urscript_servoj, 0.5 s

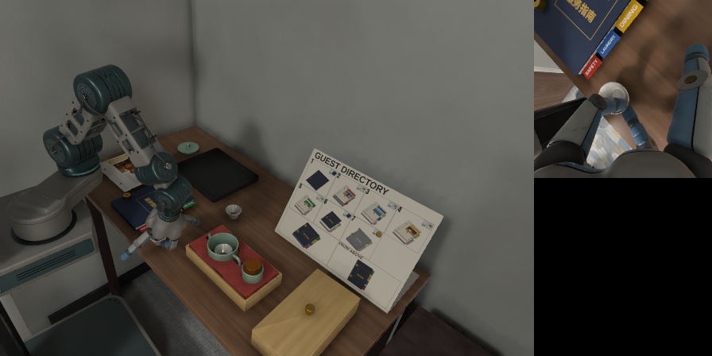R joints -31 104 33 117 -10 51 25, 319 -144 811, -1 37 -93, 0 -93 -37, 0, tips 0 -6 156, 119 0 143, 0 8 156, -119 0 142. Torso joints 568. Base. Camera -27 -922 1651, 57 58 -59, 75 -66 7
servoj([-0.5474, 1.8071, 0.5716, 2.0365, -0.1753, 0.8938, 0.4288])
rq_move(255)
set_thumb([0.000, -0.006, 0.156])
set_index([0.119, 0.000, 0.143])
set_middle([0.000, 0.008, 0.156])
set_ring([-0.119, 0.000, 0.142])
set_torso([0.568])
set_base([0.000, 0.000, 0.0000])

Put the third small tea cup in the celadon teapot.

servoj([-0.5770, 1.7811, 0.4299, 2.0237, -0.1490, 0.9770, 0.3933])
set_thumb([0.000, 0.013, 0.143])
set_index([0.105, 0.000, 0.151])
set_middle([0.000, -0.021, 0.135])
set_ring([-0.106, 0.000, 0.152])
